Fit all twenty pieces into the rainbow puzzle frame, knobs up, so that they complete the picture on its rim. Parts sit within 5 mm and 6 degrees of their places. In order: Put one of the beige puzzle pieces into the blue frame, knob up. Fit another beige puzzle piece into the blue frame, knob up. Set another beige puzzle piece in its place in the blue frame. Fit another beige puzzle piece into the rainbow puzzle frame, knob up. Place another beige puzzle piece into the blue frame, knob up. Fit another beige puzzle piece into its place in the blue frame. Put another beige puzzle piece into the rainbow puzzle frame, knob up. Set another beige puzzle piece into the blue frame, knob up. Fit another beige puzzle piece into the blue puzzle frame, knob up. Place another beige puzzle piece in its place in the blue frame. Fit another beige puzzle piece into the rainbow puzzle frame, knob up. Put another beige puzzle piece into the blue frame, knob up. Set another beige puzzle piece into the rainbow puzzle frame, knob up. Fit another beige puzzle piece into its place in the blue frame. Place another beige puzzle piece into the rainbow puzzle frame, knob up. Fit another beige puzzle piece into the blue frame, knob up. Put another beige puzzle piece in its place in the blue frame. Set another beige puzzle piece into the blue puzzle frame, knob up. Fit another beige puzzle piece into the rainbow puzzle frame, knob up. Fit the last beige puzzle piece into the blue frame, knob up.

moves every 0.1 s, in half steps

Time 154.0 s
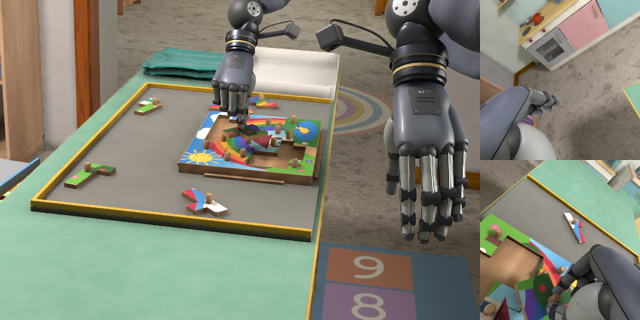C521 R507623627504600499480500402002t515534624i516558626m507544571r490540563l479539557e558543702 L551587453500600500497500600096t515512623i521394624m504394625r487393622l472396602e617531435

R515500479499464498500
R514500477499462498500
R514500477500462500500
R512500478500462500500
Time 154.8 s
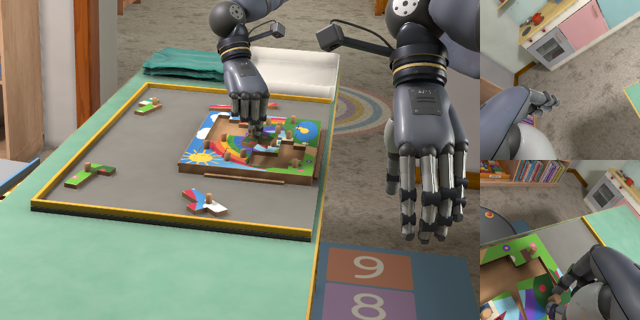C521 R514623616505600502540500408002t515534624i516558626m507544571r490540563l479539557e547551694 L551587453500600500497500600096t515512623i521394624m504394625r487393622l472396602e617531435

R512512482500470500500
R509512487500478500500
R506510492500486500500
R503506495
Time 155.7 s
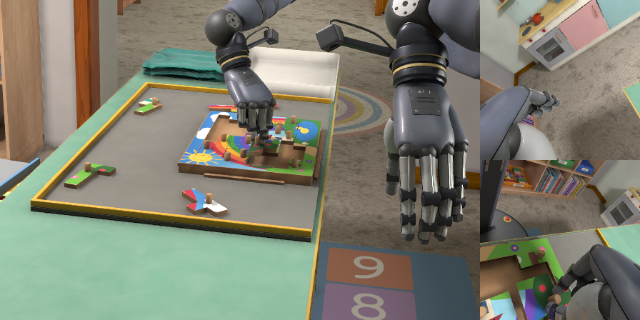C521 R515626614505600503553500415002t515534624i516558626m507544571r490540563l479539557e543555690 L551587453500600500497500600096t515512623i521394624m504394625r487393622l472396602e617531435

R501518502498496499500
R500518500
R502516499
R502514499
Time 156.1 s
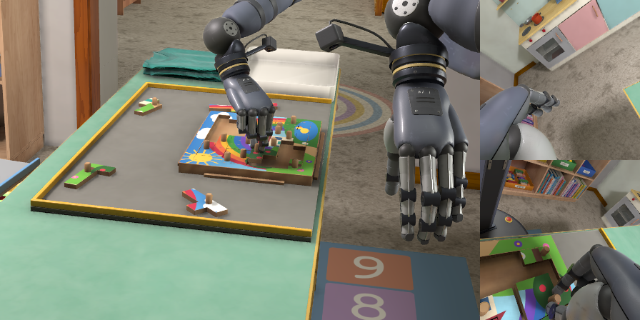C521 R515630614506600502554499416002t515534624i516558626m507544571r490540563l479539557e542556689 L551587453500600500497500600096t515512623i521394624m504394625r487393622l472396602e617531435

R500510500
R500510500498500501500
R500510500
R496508501
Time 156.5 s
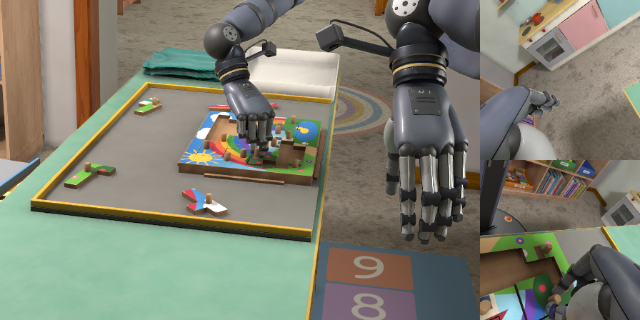C521 R515632614506600501554498416002t515534624i516558626m507544571r490540563l479539557e542557689 L551587453500600500497500600096t515512623i521394624m504394625r487393622l472396602e617531435

R495506504
R497504503
R498502501
hold
hold
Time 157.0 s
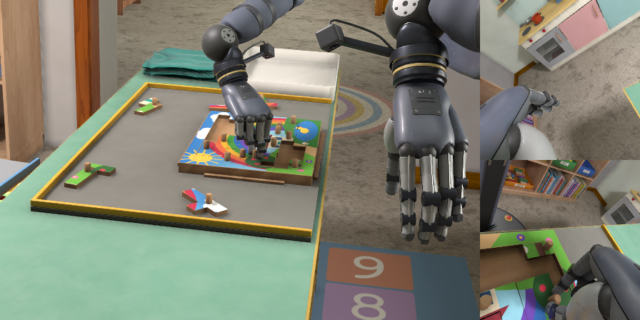C521 R515633614505600501554498416002t515534625i516558626m507544571r490540563l479539557e542557688 L551587453500600500497500600096t515512623i521394624m504394625r487393622l472396602e617531435

Rt500502500
R500502500t500501500i500499500
Rt500499500i500501500
R500498500t500498500i500502500
R502490499t500497500i499504500
R500480500t500496500i499505500
R496470495t500492500i499510500m500500501r500500501l500500501
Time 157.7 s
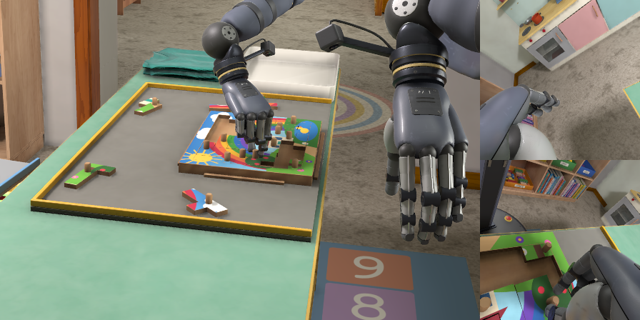C521 R515631614505600501554498416007t515531625i515561626m507544571r490540563l479539557e542557689 L551587453500600500497500600096t515512623i521394624m504394625r487393622l472396602e617531435

R494464485500498500500t500494500m500500502r500500502l500500502
R486470465500496500500
R475482443501494502500m500500502r500500502
R468492426501494502500l501500501
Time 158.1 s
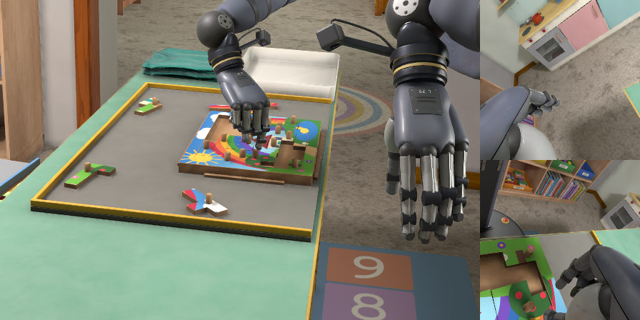C521 R511625607505600501557498418017t515525625i515569626m507544573r490540565l478539559e537557685 L551587453500600500497500600096t515512623i521394624m504394625r487393622l472396602e617531435

R465498414499492502500e445518433
R462500411499492502500
R462500411499492504500
R464502412499492504500
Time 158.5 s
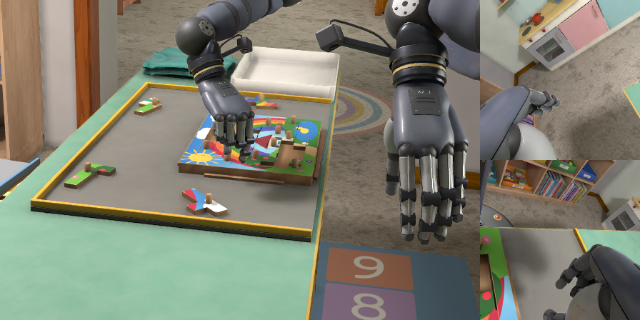C521 R503625588503600501561499421017t515525625i515569626m507544574r490540566l479539560e526561668 L551587453500600500497500600096t515512623i521394624m504394625r487393622l472396602e617531435

R464506412499492504500
R466516418499494504500
R469522428497494503500
R477522448499496502500
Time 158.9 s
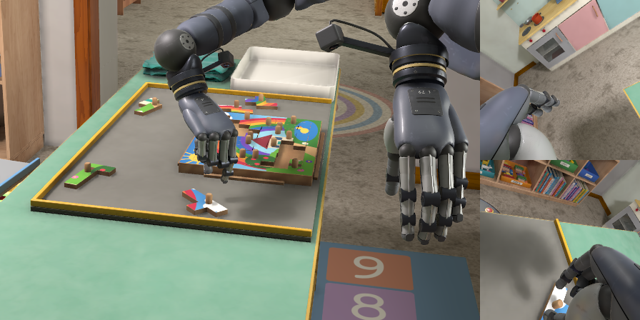C521 R496628570501600500566500424017t515525625i515569626m507544574r490540566l479539560e519565650 L551587453500600500497500600096t515512623i521394624m504394625r487393622l472396602e617531435

R487518468499498502500e491502461
R494508487499498502500
R499502498
hold
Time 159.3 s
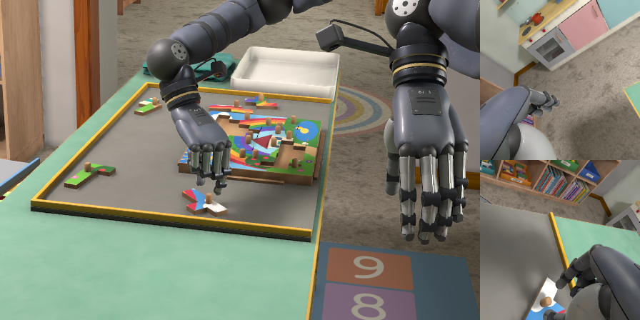C521 R494630565500600500567500425017t515525625i515569626m507544574r490540566l479539560e518565644 L551587453500600500497500600096t515512623i521394624m504394625r487393622l472396602e617531435

hold
R500512500t500505500i500493500
R500524500t500506500
R500526500t500506500i501492500
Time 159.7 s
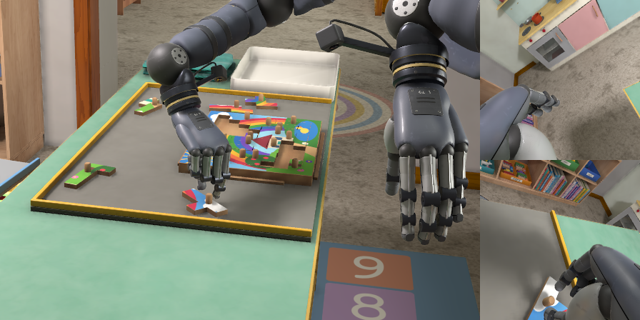C521 R494633566500600500567500425011t515528625i515565626m507544574r490540566l479539560e518567644 L551587453500600500497500600096t515512623i521394624m504394625r487393622l472396602e617531435

R500520500t500505500i501492500
R500512500t500505500i501492500
Rt500505500i501492500
Rt500503500
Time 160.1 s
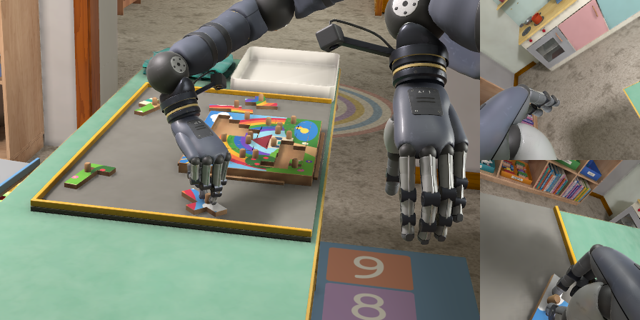C521 R494636565500600500567500425003t515533625i516558627m507544574r490540566l479539560e519568643 L551587453500600500497500600096t515512623i521394624m504394625r487393622l472396602e617531435

Rt500504498i501493497m500500499r500500499l500500499
R501500502t501505498m500500497r500500497l500500498
Rt501505498i501495498l500500497
R500498500i501496499m500500497r500500497
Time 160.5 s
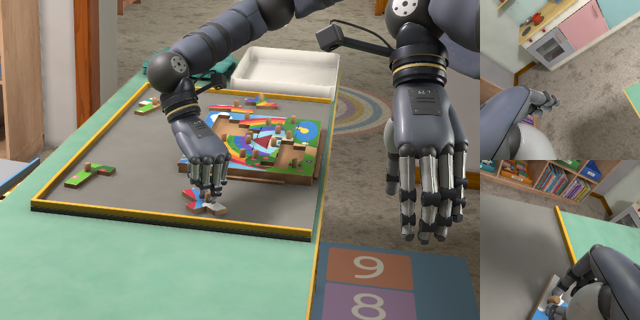C521 R494636566500600500567500425002t515533624i516556626m507544571r490540564l479539558e519568643 L551587453500600500497500600096t515512623i521394624m504394625r487393622l472396602e617531435

R500490500t500504499r500501498
R500480500
R501466502500504500500t500503499
R500458506500508500500
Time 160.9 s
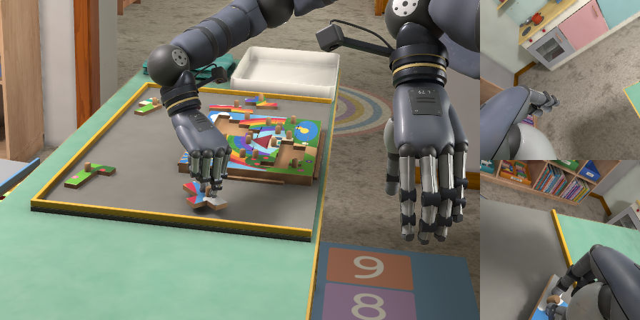C521 R494632566500600500566500425002t515533624i516556626m507544570r490541562l478539556e519566644 L551587453500600500497500600096t515512623i521394624m504394625r487393622l472396602e617531435

R501456516500516500500i500496499
R503460524500524500500
R502472529500532500500r500500501e510482557
R501486533500536500500m500500501
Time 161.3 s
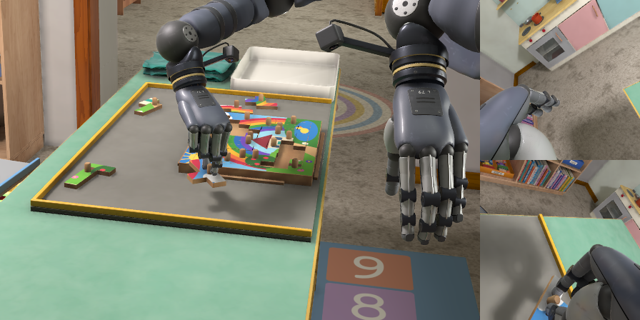C521 R494623570499600500552500414003t515533624i516556626m507544570r490541562l478539556e520562655 L551587453500600500497500600096t515512623i521394624m504394625r487393622l472396602e617531435

R500494535500538500500
R500498535499538498500
R502500535500538500500
R502500535500538500500
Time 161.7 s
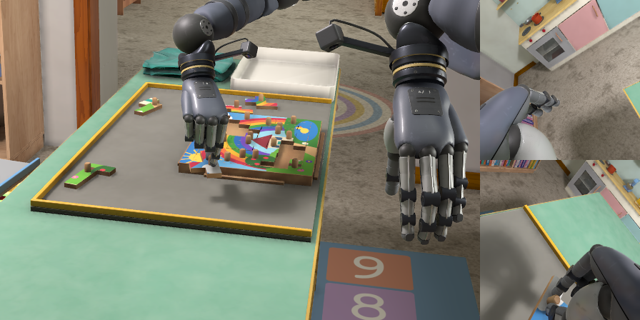C521 R494623578500600500525500403003t515533624i516556626m507544571r490541563l478539556e525561667 L551587453500600500497500600096t515512623i521394624m504394625r487393622l472396602e617531435

R502500535500538500500
R502500535500538500500
R502500535500538500500
R502500535500538500500
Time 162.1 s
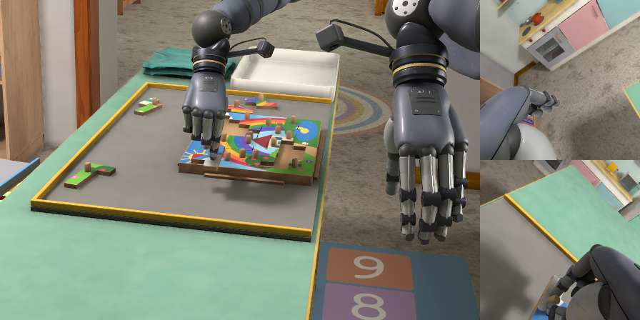C521 R494623586500600500496500400003t515533624i516556626m507544571r490541563l478539556e531559677 L551587453500600500497500600096t515512623i521394624m504394625r487393622l472396602e617531435

R502500535500538500500
R502500535501538502500e527484536
R502500535501538502500
R502500535500538500500
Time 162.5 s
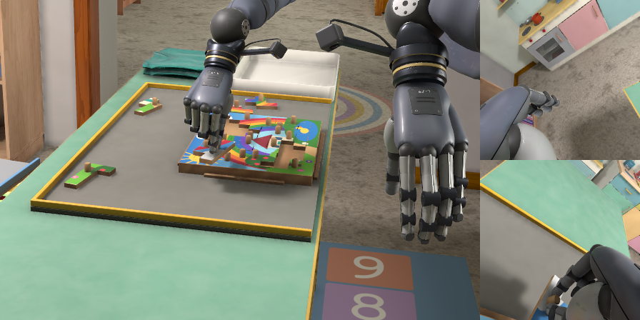C521 R495623593499600501468500405003t515533624i516556626m507544571r490541563l478539556e537556685 L551587453500600500497500600096t515512623i521394624m504394625r487393622l472396602e617531435

R502500535500538500500
R500500535500538500500
R499500534500538500500
R502500535500538500500
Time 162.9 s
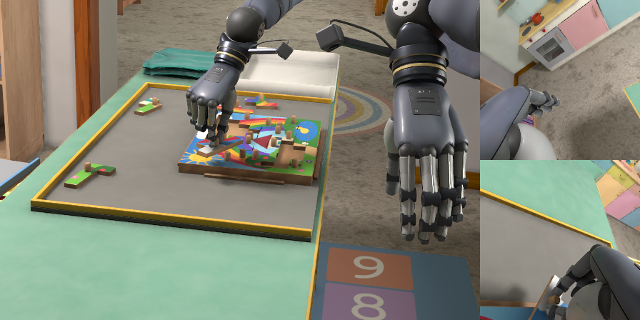C521 R495623601499600501442500419003t515533624i516556626m507544571r490541563l478539556e544556690 L551587453500600500497500600096t515512623i521394624m504394625r487393622l472396602e617531435

R502500535500540500500
R502500535500540500500
R501500533500538500500
R501500533500538500500
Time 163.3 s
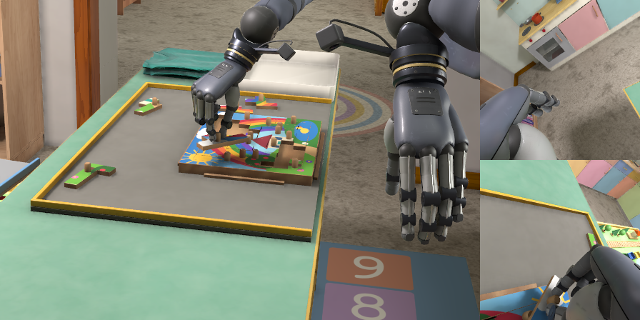C521 R495623609499600501421500439003t515533624i516556626m507544571r490541563l478539556e549556694 L551587453500600500497500600096t515512623i521394624m504394625r487393622l472396602e617531435

R500500535502538499500
R500500535502538499500
R502500535500538500500
R502500535500538500500
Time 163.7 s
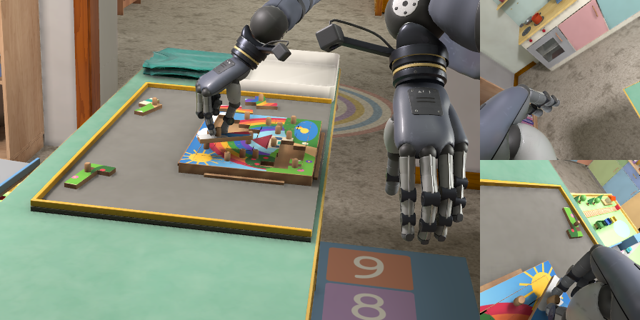C521 R495623616500600501407500464003t515533624i516556626m507544571r490541563l478539556e553556696 L551587453500600500497500600096t515512623i521394624m504394625r487393622l472396602e617531435

R502500535500538500500
R501500533500538500500
R501500533502538499500e501498502
R502500535502538499500
